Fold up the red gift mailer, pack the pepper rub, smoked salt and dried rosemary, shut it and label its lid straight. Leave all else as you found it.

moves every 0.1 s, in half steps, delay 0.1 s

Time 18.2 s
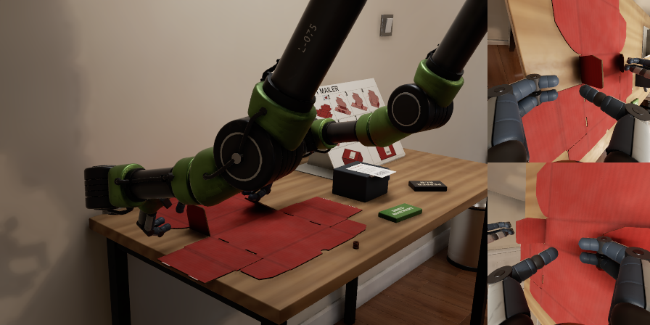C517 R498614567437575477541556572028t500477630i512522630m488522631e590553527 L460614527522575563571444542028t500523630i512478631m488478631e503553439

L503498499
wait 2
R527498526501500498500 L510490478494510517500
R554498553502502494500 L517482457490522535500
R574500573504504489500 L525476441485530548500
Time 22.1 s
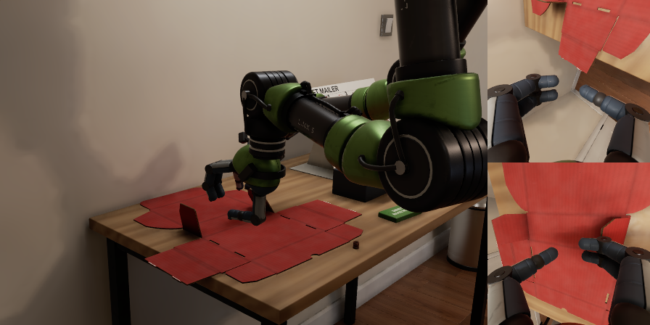C517 R499611566462592489561533572029t500477630i512521630m488524633e587537524 L488590482445575538561567458028t500523630i512478631m488478631e550543393

hold
hold
hold
hold
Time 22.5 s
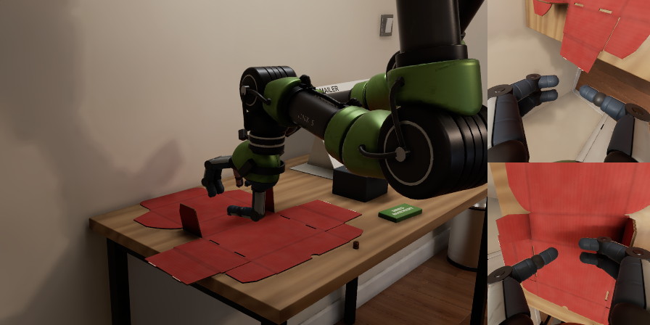C517 R499609566462592489561534572028t500477630i512521630m488522631e587535525 L488589482445575538561567458028t500523630i512478631m488478631e550541393

hold
R504502495501502496500 L508504501
R522522474508506477500 L536526517498504499500
R543544449515512457500 L570554537497506497500
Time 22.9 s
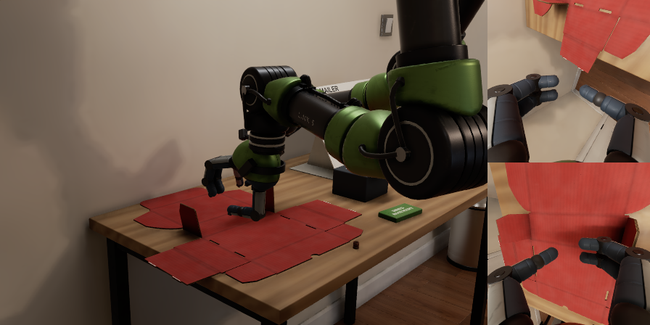C517 R500609566462592489561533572028t500477630i512521630m488522631e587535525 L488589482445575538561567458028t500523630i512478631m488478631e550541393

R557562433522516444500 L595574550498510495500
R557570433524518445500 L606582554498510495500
R542576453516514459500 L607584557496512494500
R524578474 L607586559496512494500
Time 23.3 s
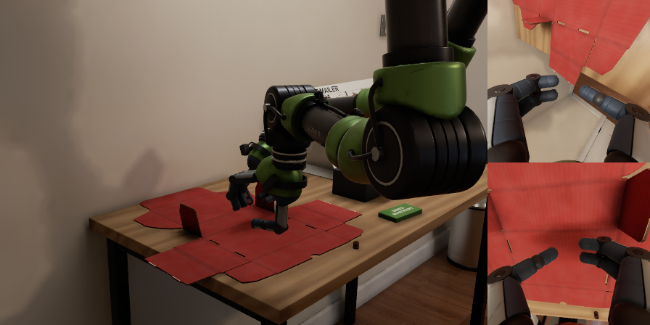C517 R508619557488599501572508569028t500477630i512522630m488522631e590539515 L501600489448576539561565454028t500523630i512478631m488478631e544542393

R512570491 L595584555496512492500
R505556498 L581582547498510493500
R503534499 L565578540498508493500
L549574530498506495500
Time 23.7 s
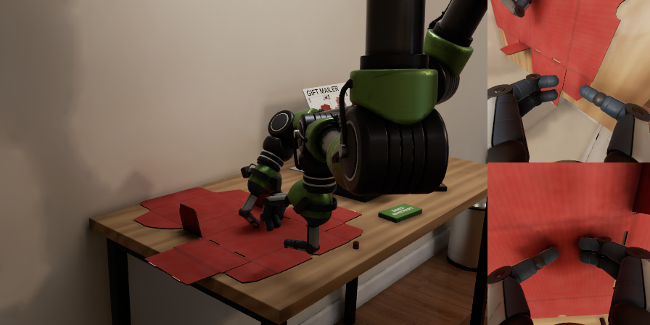C517 R510630554498600504575499566026t500478628i512522630m488522630e587538515 L517614498452578540559562449028t500523630i512478631m488478631e538543400

L531564521
L514552514
Rt500498502i500499500 L504534506
Rt500501501i500497499m500498500
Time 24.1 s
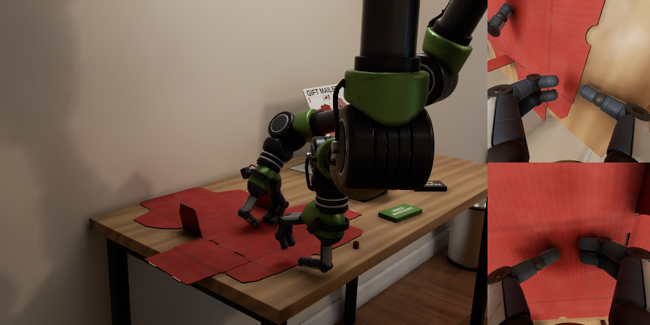C517 R510630554497600504575499566026t500479627i512522630m488522629e586537516 L523625502454579540559561447028t500523630i512478631m488478631e537544407

Rt500504500i500495499m500496500
Rt500506499i500494498m500495499 Lt500501500
Ri500496499m500496500 L499502502t500502501
Rt500503501i500499500
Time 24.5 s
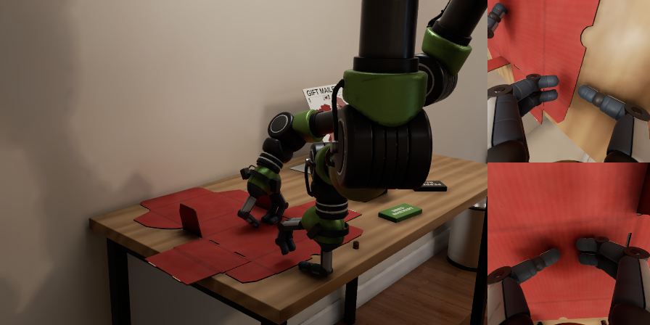C517 R510630554497600504575499566020t500481625i512517629m488520628e586537516 L523627502455580540559560447026t500521629i512478631m488478631e537544408

Rt500498504i500502502m500500503 L498500506t500503501
Rt500496504i500504502m500501503 L494500511
Rm500502503 L490500516t500503502
Rt500495504i500504502 L487500519t500503502
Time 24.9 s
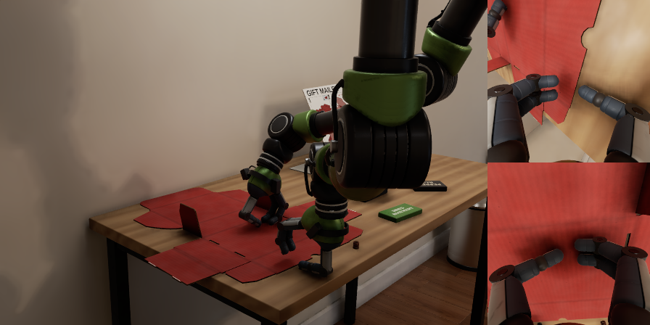C517 R510631554498600505575499566016t500484624i512516628m488518627e586537516 L523627503455580540559560447027t500522628i512478631m488478631e537544409

Ri500504502 L488500517t500503502
Rt500494504m500503503
Ri500504502 L495498507t500503502
L496496505
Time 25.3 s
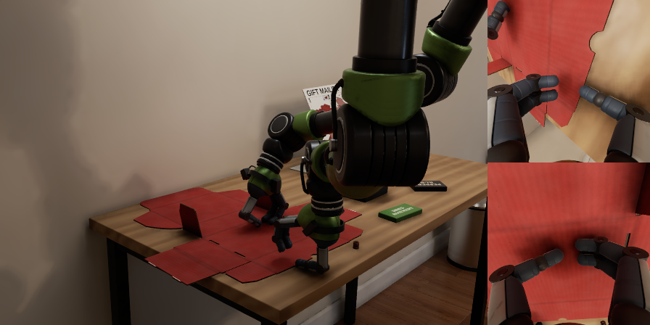C517 R510631554498600505575499566017t500484624i512517628m488518627e586537516 L522627505455580540560560447028t500523629i512478631m488478631e537544411

Rt500494505 L496492505
L498490506
L498486506t500500501
L498482506t500498500
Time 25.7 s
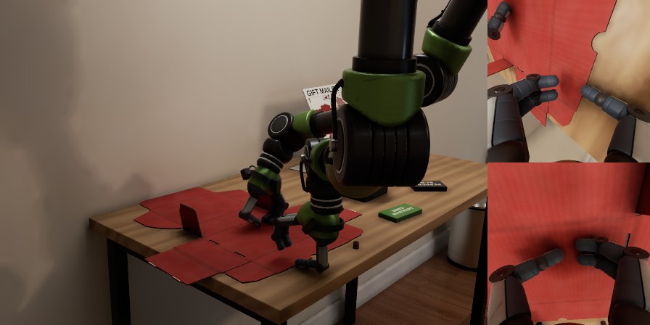C517 R510631554498600505575499566017t500484624i512518628m488518627e586537516 L521626505455580540560560446031t500526631i512478631m488478631e537544411

L495474507t500497499
L493468508t500496498
L489462513t500495498
L486458516
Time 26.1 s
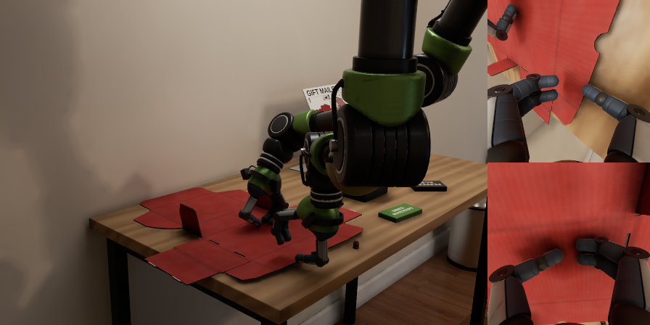C517 R510631554498600505575499566017t500484624i512518628m488518627e586537516 L521622506455580540559560447031t500526631i512478631m488478631e537544410

L479456522
L472452531
L463454540
L452458553500498500500
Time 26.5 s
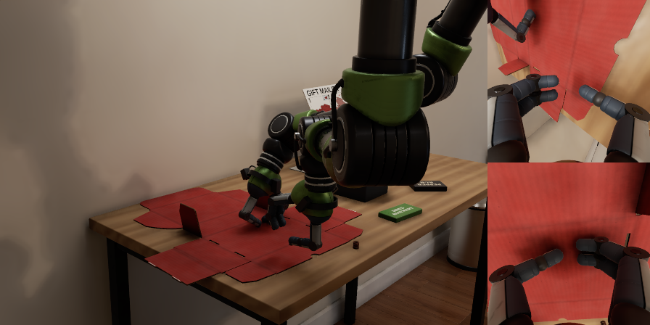C517 R510631554498600505575499566017t500484624i512518628m488518627e586537516 L518615509455580540559560447027t500523630i512478631m488478631e537545412

L445476559500494500500
L442502562498486499500
L440526562498480499500
L440540562498476499500
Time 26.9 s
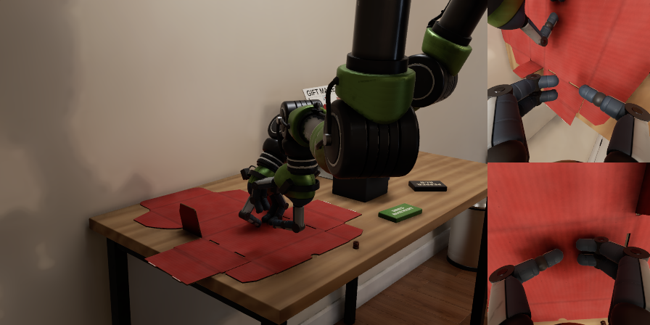C517 R510631554498600505575499566017t500484624i512518628m488518627e586537516 L510611518454580539561560448027t500523630i512478631m488478631e536544421

L444552557499480497500
L454564547
L467560535500494500500
hold
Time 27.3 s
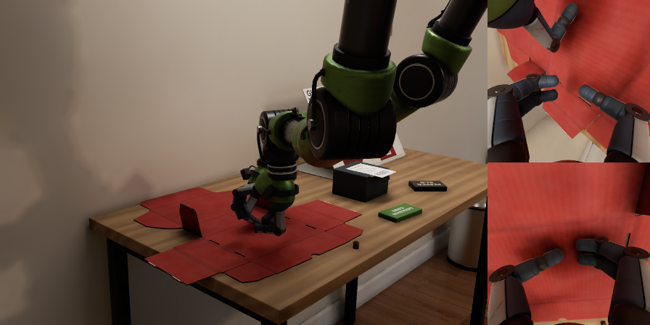C517 R510631554498600505575499566017t500484624i512518628m488518627e586537516 L500619528451581533567559455027t500523630i512478631m488478631e533542436

L497506503
L511474487
L524458474501502498500
L532454463500504494500
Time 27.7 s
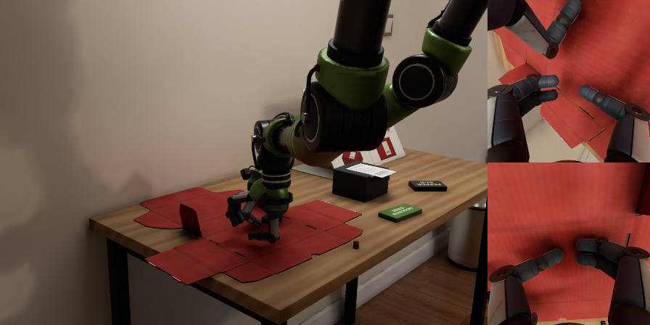C517 R510631554498600505575499566017t500484624i512518628m488518627e586537516 L498622530450581532568559456027t500523630i512478631m488478631e532541439

L537462460500514483500
L537476462499526468500
L535492468499538455500
L531502471501544448500t500501500
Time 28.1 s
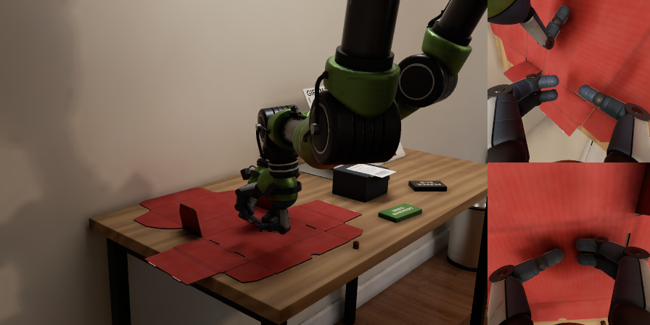C517 R510631554498600505575499566017t500484624i512518628m488518627e586537516 L504615524460584535569553451027t500523630i512478631m488478631e534543430

L533508473501544448500
L537516468501542449500
L533518473502534458500
L521512482
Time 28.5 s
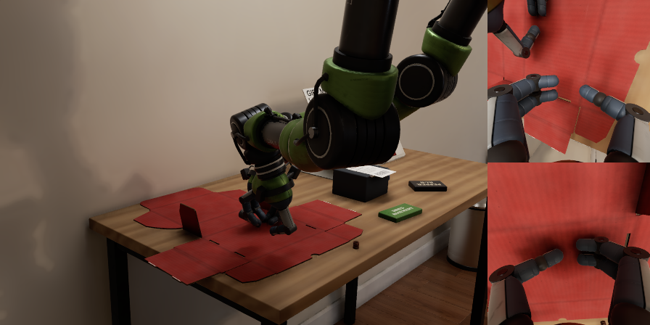C517 R510631554498600505575499566017t500484624i512518628m488518627e586537516 L511617519495591541568533434028t500523630i512478631m488478631e532544429

hold
hold
L502500501498500499500
hold
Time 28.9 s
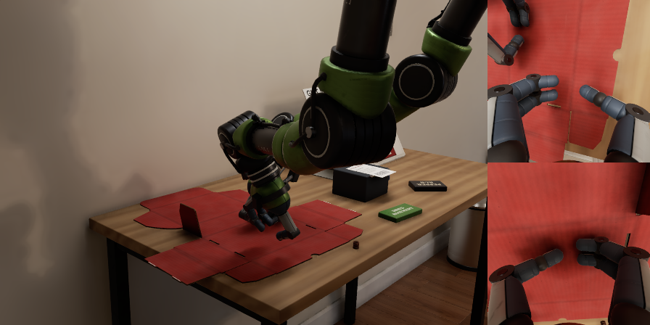C517 R510631554498600505575499566017t500484624i512518628m488518627e586537516 L514618516509591542565526429028t500524630i512478631m488478631e531543429

hold
L456498470517510512500
L411494439536522525500
L376492412549528534500
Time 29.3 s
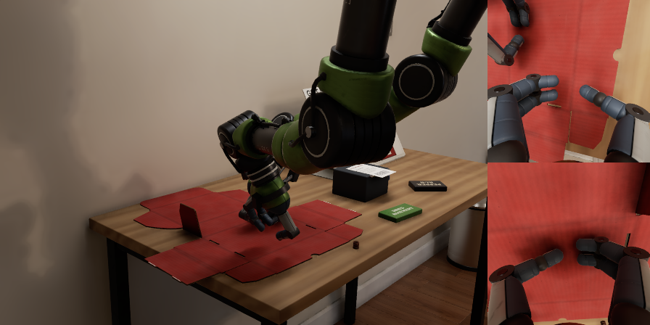C517 R510631554498600505575499566017t500484624i512518628m488518627e586537516 L512618516508590543564528428028t500524630i512478631m488478631e531544428

L366488406554532540500
L364488404554532540500
L363492407553532542500
L362510422553530542500
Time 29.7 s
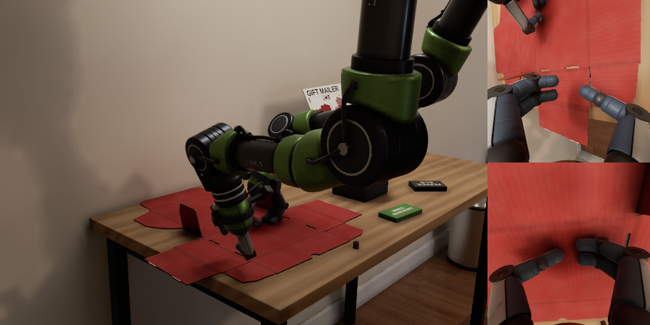C517 R510631554498600505575499566017t500484624i512518628m488518627e586537516 L491616502502575567543560432028t500524630i512478631m488478631e538545415

L362532439555530543500
L367552462553528542500
L374566479550526539500
L404566509537520532500
